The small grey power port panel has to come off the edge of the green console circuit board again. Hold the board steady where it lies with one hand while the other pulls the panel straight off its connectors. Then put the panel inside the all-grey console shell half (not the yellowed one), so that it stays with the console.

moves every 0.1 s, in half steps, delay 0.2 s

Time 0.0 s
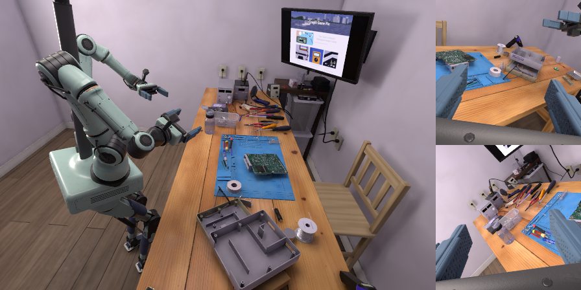C534 R480593432551507586576542451094e395544404 L430607522574507434434492425094e346551527

hold
R502492501 L502492501
R503478502e492486490 L503476502e502478501
R503458502501500498500e489472488 L505456503501500498500e505456503
R502444504e489458488 L505442503e507438507
R505444503e492454495 L505444503e510430511
R501456503e496460500 L500458500e510438514
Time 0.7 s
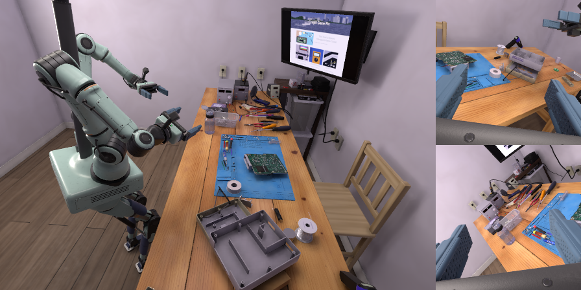C534 R480590432551507586577542452094e393543404 L430604522574507434434492425094e345548526

R497476498499500502500e496474500 L495478497499500502500e508458510
L493492496
R495500497
hold
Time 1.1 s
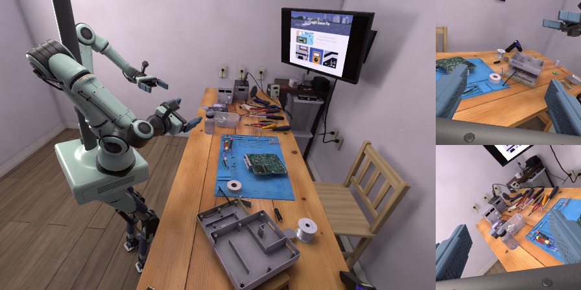C534 R481583432551506586577542452094e392537403 L431596523575507434434493425094e347539528

hold
hold
hold
R512508503498502503500 L511508498501500506500
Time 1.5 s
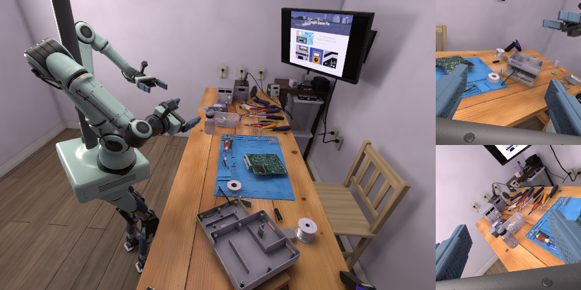C534 R480583432551507586577542451094e392537403 L430597522575507434434492425094e347538528

R524518504496502509492 L522520493504500512500
R546534506491504518500 L542540487506500523500
R567550510488506526494 L562558485510500533495
R588566514484508532500 L579574482513500542500
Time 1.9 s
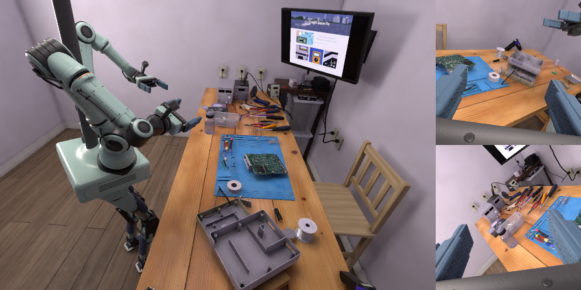C534 R481583432551508586576543451086e393536403 L431597522574509434434491425094e347538528

R600578519482510536493 L591584478516498546497
R606586521476510537500 L599590476519496548500
R606590524474512536493 L606594473523492546500
R607590526471512534500 L612596470525488542500
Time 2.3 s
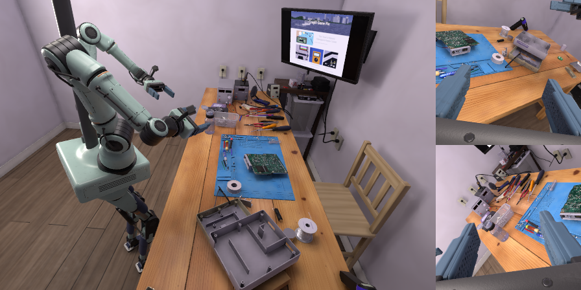C534 R494594434551525582566551444073e410534404 L443609519570529435437482424087e356540533

R607590529468512531492 L618596469527482539495
R608590532465510528500 L622594467528478535500
R607590534465510525493 L625590465528476530497
R608588536463510521500 L628586461528472523500
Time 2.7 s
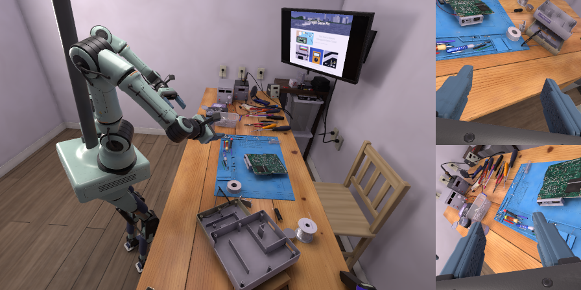C534 R509606438550543575554552434058e422534406 L458622515564549442445478420082e366543535

R607586541461510515493 L629582460528470516500
R608582544459508512500 L631578456527466510500
R605578547460508507493 L629574452526464505495
R600572548463506502500 L623568451522464500500
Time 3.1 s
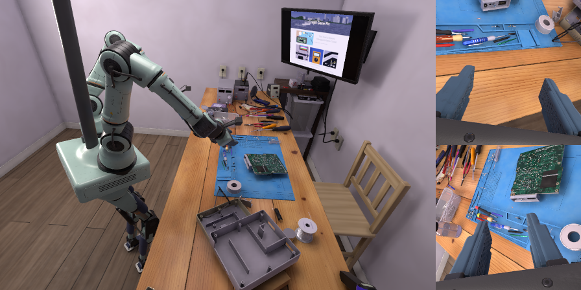C534 R525619443546562563545545423044e438537410 L477635510563566458458483411079e384547534

R595566548465506499500 L613560451518464495500
R591560552466504494493 L611552453513462487497
R593560558464502489500 L616546449510458480500
R595562564464500486494 L620546444509456475500
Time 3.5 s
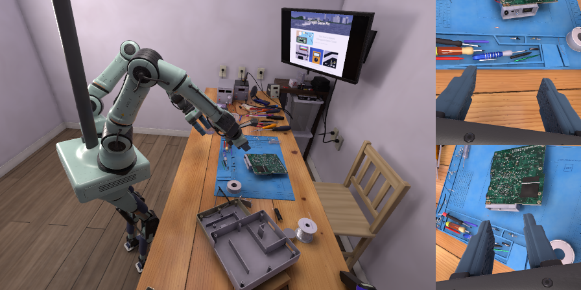C534 R540631450546575548541530414037e453543416 L496647502567571478475494403074e401559534

R595564566468500484500 L618546439504456472500
R589568569475500486500 L612548434502458471496
R578572567483500489500 L606554435501464472500
R566576564490500493500 L600564438500472478500
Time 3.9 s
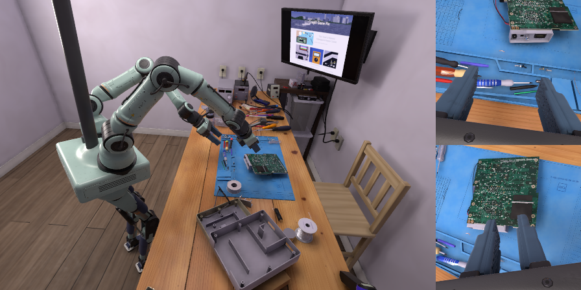C534 R556642461551580532542510410024e467553432 L516655493578563499499501400067e420582530

R556578560 L595572442
R549570553 L582572451
R537558543 L564562463500496496500
R526540529 L542544475
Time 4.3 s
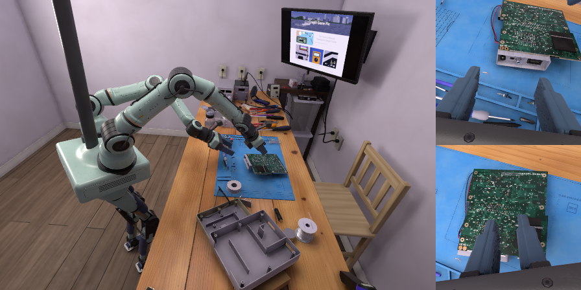C534 R565652469553580528542503409024e474562440 L530663484583555510512500401067e429595519

R514522516 L523526486
hold
hold
hold
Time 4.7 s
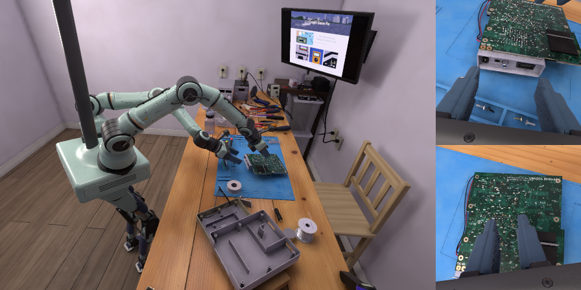C534 R570660475553580527542503409024e479570446 L538671479584554512514500401067e433606509

hold
R505516503500498500500 L504502500
R512532508 L509506501
R516552513500496500500 L513514501
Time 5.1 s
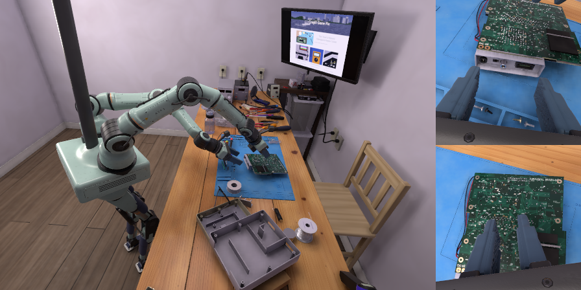C534 R570660475554580528542503409024e479570446 L539672479584553512514500401067e433607509

R519560515 L521520501502498501500
R514558511 L523524501
R509550508500498500500 L525526502
R502540504 L522522502500498500500
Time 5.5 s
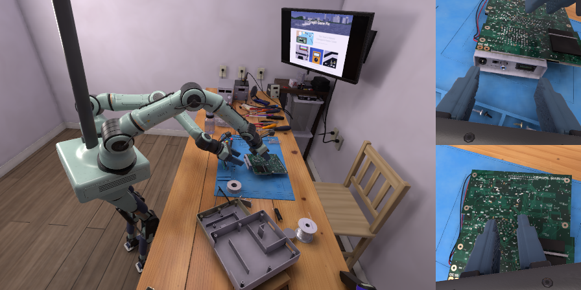C534 R573667477553580528544503410024e482575446 L541674480584554512515500401067e434608507

R499532502 L517518504
R497524501
hold
hold
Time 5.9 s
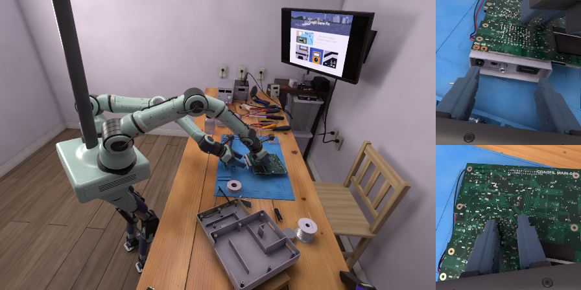C534 R573673478553580529544503410024e484581446 L544677480583554513516500401067e434613503

hold
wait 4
L504502500
hold
hold
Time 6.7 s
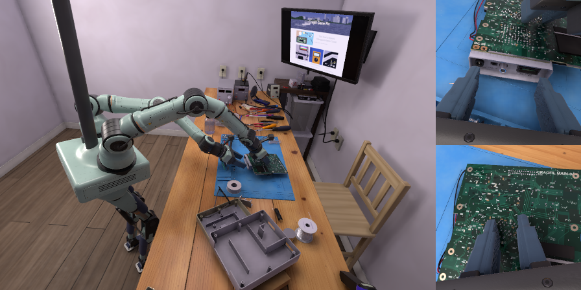C534 R573673478554579529544503410024e484581445 L544677480583554513516500401067e434614502

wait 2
L507502500
L513502501
L518504502
R497518498 L517502504500498500500
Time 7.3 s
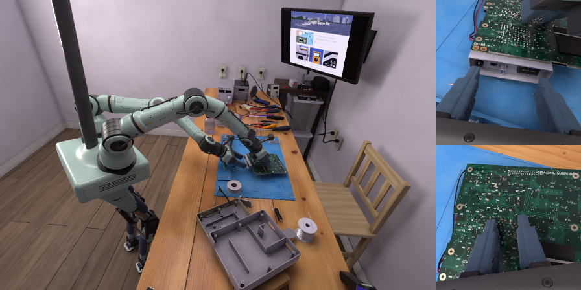C534 R573673478554579529544503410024e484581445 L544677480583554513516500401067e434615502

L515502503
L512502500
hold
L504502500500500500524
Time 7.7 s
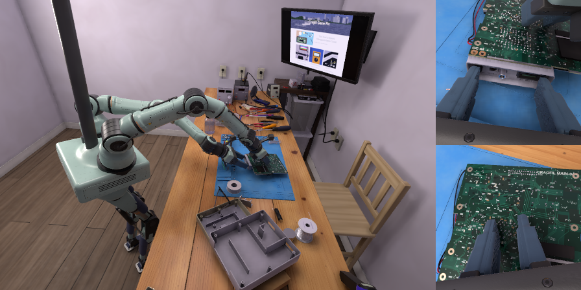C534 R573673478554579529544503410024e484581445 L547678480583554514516500401067e434617499

hold
R496520500 L502502501
hold
hold
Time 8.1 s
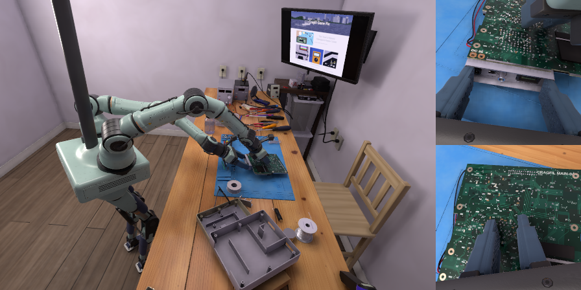C534 R573673478554579529544503410024e484581445 L547678480583554514516500401080e435618498

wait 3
L500500500
hold
L497500501
L496500500
L494500501498502503500
L497500501496506507500
L494502501492508512500
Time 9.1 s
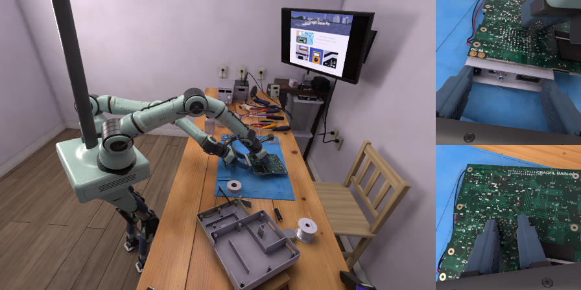C534 R573673478554579529544503410024e484581445 L547678480583554514516500401081e434617499

L493502500489508514500
L494502498486508515500
L496502500485506512500
L496502500489504510500
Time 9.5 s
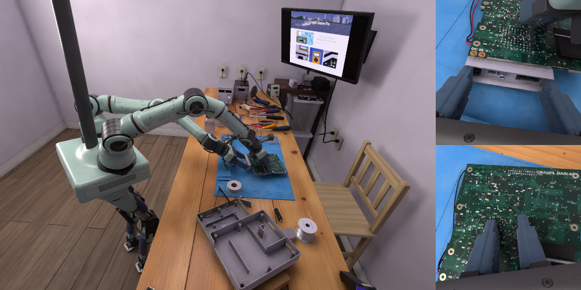C534 R573673478554579529544503410024e484581445 L546678480581558509512498401081e434616501

hold
L494502498
L494502498
L494502498
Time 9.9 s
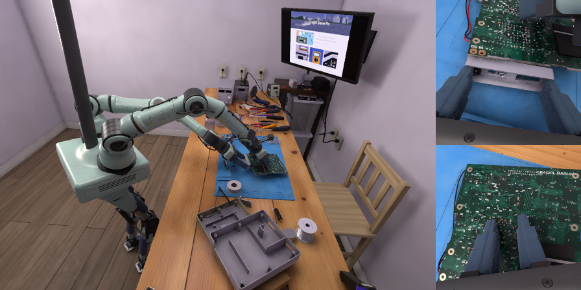C534 R573673478554579529544503410024e484581445 L546677480578562503510492401081e434615504

hold
hold
hold
hold
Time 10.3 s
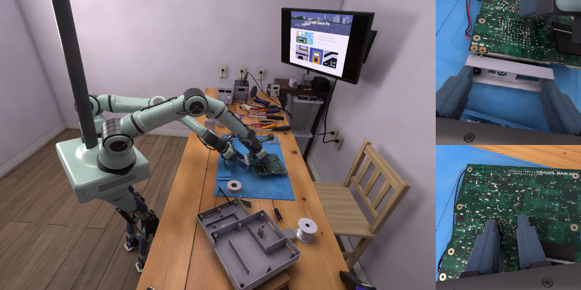C534 R573673478554579529544503410024e484581445 L545677480578562503510492401081e434614505

hold
hold
hold
hold
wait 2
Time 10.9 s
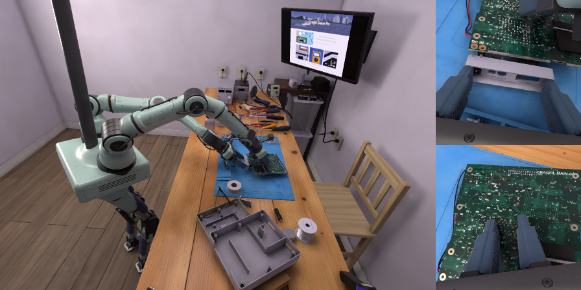C534 R573673478554579529544503410024e484581445 L544678480578563503510492401081e434614505

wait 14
L489498498
R497518498 L475492498
R497506498 L458478499
R497488498498500503503 L446462498500502500500
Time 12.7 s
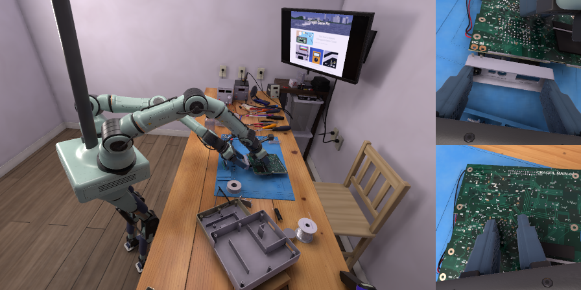C534 R573673478554579529544503410024e484581445 L544677480578563503510492401081e434614505

R493458493500498504503 L446446496500512500500e481422559
R490426486501496503505 L451436487501526498500
R486392474503494502500 L463440480503538499500
R475380465506490506503 L477448473504546500500
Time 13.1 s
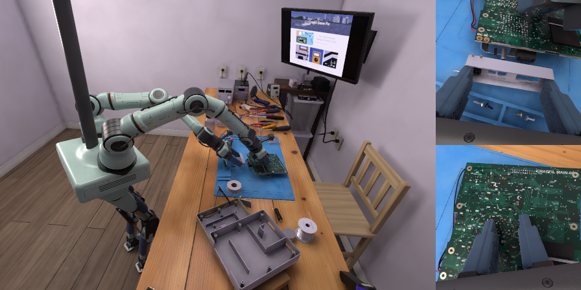C534 R573672478553580529544503410027e484580446 L537673479578563502509492401081e432605513

R457382453507488507500 L486456470504550500500
R436392449508486510503 L490458467504552500500
R417414448507488507500 L492460468503550499500
R406434451507488507500 L494460472502546497500
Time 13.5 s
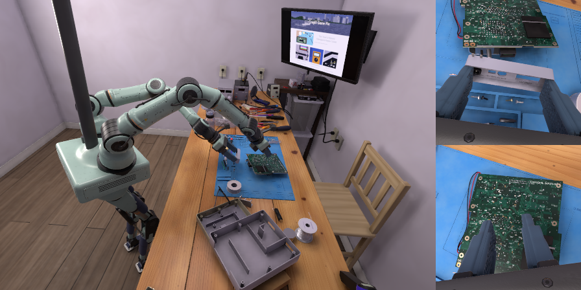C534 R570655473550580533548506412033e478568441 L533664476577563486487494401081e429595518

R398448451507488507500 L496460473502544497500
R390454450509486508500 L496462473502546497500
R382452447508484510504 L494460470504550498500
R374452444508484510500 L491456470504552498500
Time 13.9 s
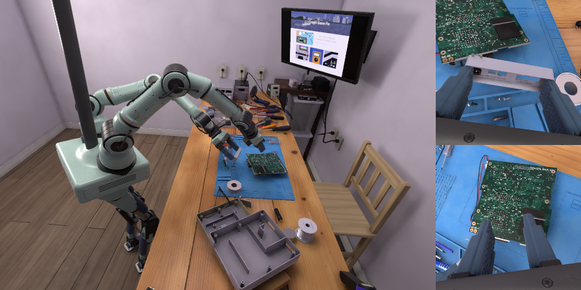C534 R557643465545580539553511416036e469555430 L532658472571563469463496407081e428591520

R378460452508486510500 L488454471502554497500
R392478468509486508500 L487456472502552497500
R418500490507490507500 L487464475502548497500
R452518507 L491472480502538497500
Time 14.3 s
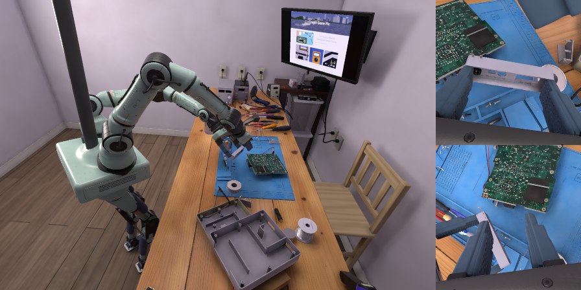C534 R539635457538580545559517421040e456545420 L531652467562563453441498419081e428603526

R479524517502496504503 L494482484501528498500
R495520516 L497490491
hold
hold
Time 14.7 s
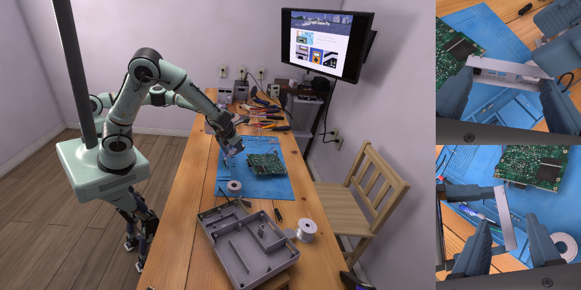C534 R529636456534580550561521424043e452542417 L529647464551563441425500434081e429608524

hold
hold
L500500500
hold
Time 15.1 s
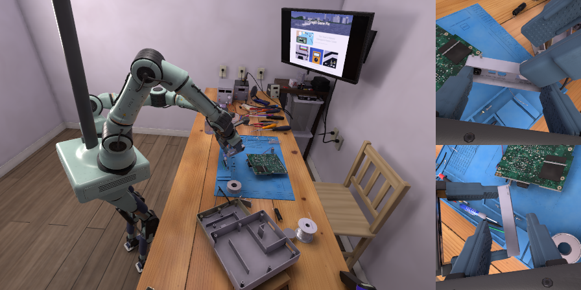C534 R529637458533580550562521424043e453543417 L529646463549563440423500437081e429609523

hold
hold
hold
hold
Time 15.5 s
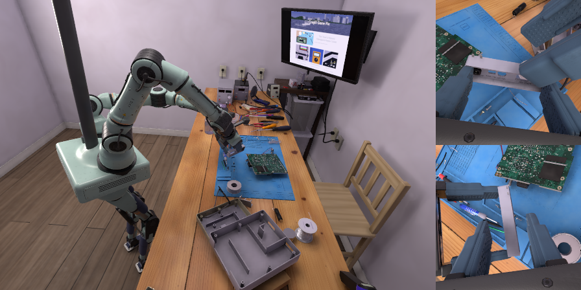C534 R529637458533580550562521424043e453543417 L529646463549563440423500437081e429609523

hold
hold
hold
hold
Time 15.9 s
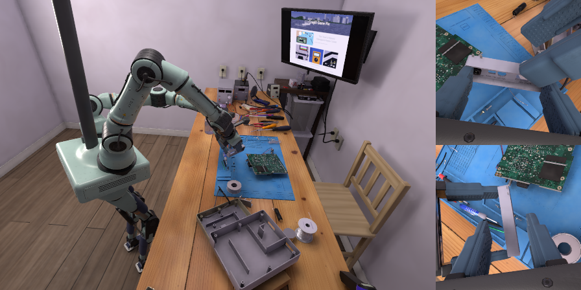C534 R529637458533580550562521424043e453543417 L529646463549563440423500437081e429609523

hold
hold
hold
hold
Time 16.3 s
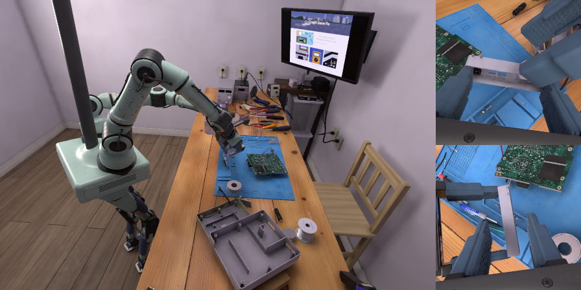C534 R529637458533580550562521424043e453543417 L529646463549563440423500437081e429609523

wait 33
R506510506
R510520514499500497500
R518534524
R522542529500500496500
R522542529
R518536524
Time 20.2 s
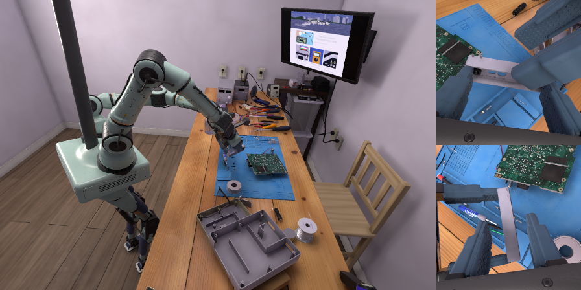C534 R530640459534580550562521424043e455544418 L529646463549563440423500437081e429609523

R511522517
hold
R502504504
hold
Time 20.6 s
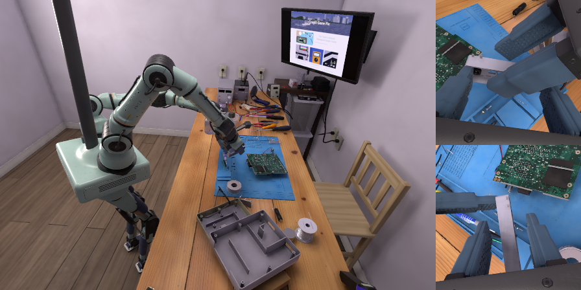C534 R533645463535579550562520424043e460547421 L529647463549563440423500437081e429609523

hold
R500500500500500500460
R500500500500500500460
R500500500500500500460
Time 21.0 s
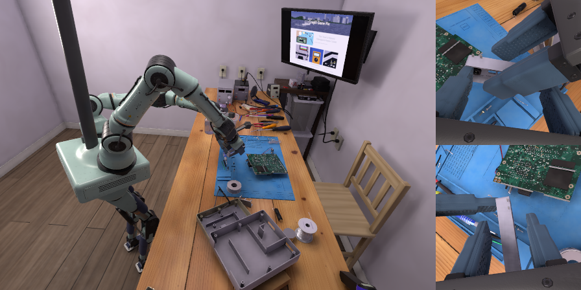C534 R533646464535579550562520424043e461547421 L529646463549563440423500437081e429609523

hold
hold
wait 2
L499498502500500500490
L499498502500500500490
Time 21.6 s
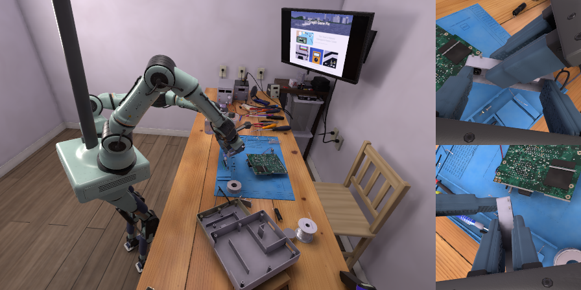C534 R533646464535579550562520425015e461547421 L529646463549563440423500437081e429609523

L499498502500500500496
L500500500
hold
hold
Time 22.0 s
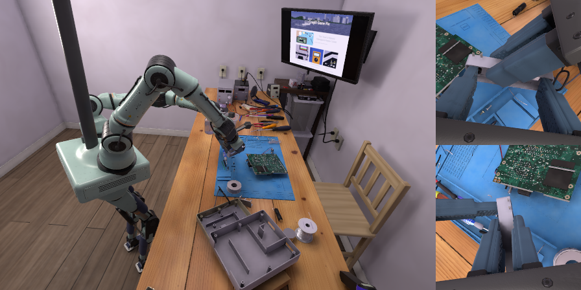C534 R534646464535579550562520424015e461548421 L529646463549563440423500437067e429609523

L499500502
L491498511
R502500497 L481494521
R509504487 L467486533
R517506470500504500500 L452478541
R520510444497516501500 L436468547
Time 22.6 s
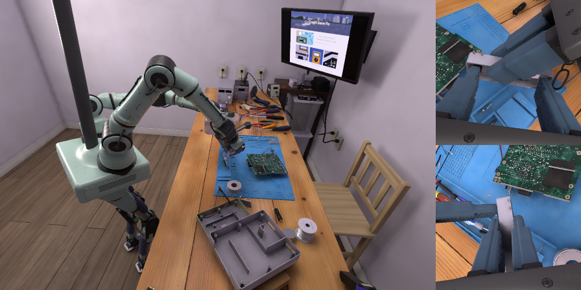C534 R534646464535579550562520424015e461548421 L528646464549563440423500436067e428608525

R518510421496528500500 L427464546
R514510402494540501500 L433466540
R509510391493546500500 L447474530
R507510386493548500500 L467484517
